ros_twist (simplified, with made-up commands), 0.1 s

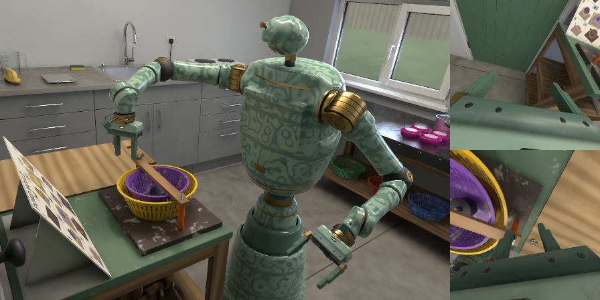R 557 -277 153, 0 1 -100, 54 -84 -1, 52. L 365 388 34, 86 -18 -48, -13 -98 13, 110. Base. Camera 1056 753 677, -63 -67 -40, -75 66 9

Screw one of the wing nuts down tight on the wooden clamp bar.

right_twist: {linear: {x: -0.072, y: -0.069, z: -0.001}, angular: {x: 0.00, y: 0.00, z: 0.00}}
right_gripper: {position: 0.052}
left_twist: {linear: {x: 0.000, y: 0.000, z: 0.000}, angular: {x: 0.00, y: 0.00, z: 0.00}}
left_gripper: {position: 0.110}
cmd_vel: {linear: {x: 0.000, y: 0.000}, angular: {z: 0.00}}
